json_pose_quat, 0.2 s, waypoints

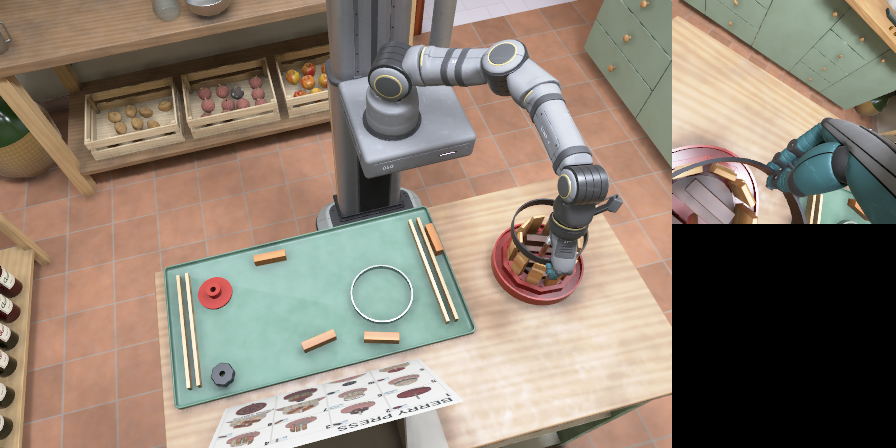R 570 176 175, -32 12 -94, 87 -35 -34, 0, tips 12 34 105, 20 44 106, 5 46 105. Base. Camera 942 -305 1128, -51 8 -85, 24 97 -5
{"arm": {"position": [0.570, 0.176, 0.175], "rotation": [0.141, -0.817, -0.551, 0.098], "gripper": 0.000, "thumb": [0.012, 0.034, 0.105], "index": [0.020, 0.044, 0.106], "middle": [0.005, 0.046, 0.105]}, "base": [0.000, 0.000, 0.000]}

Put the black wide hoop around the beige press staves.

{"arm": {"position": [0.573, 0.189, 0.150], "rotation": [0.142, -0.826, -0.537, 0.096], "thumb": [0.015, 0.051, 0.099], "index": [0.017, 0.034, 0.102], "middle": [0.005, 0.040, 0.103]}}
